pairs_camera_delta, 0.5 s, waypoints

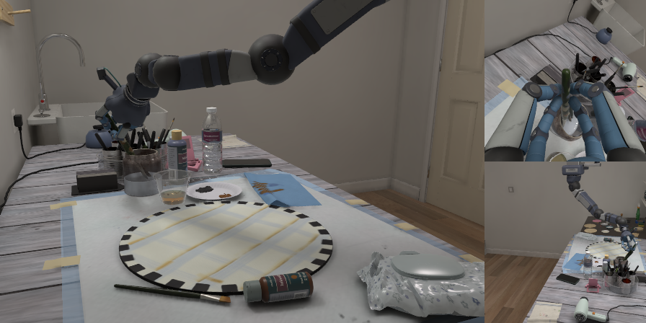R -319 -88 1058, -54 40 74, 83 12 54, 17, tips 0 -16 146, 17 0 146, 1 18 146, -17 0 146. Base. Camera 1117, 0 -97 -24

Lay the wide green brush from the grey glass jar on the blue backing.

position x=-15 y=-26 z=-12 grip=-15 thumb thumb_x=+0 thumb_y=+2 thumb_z=-1 index index_x=-4 index_y=-2 index_z=-2 middle middle_x=-3 middle_y=-4 middle_z=-1 ring ring_x=+5 ring_y=+3 ring_z=-2 | base forward=+0 left=+0 turn_left=+0.0
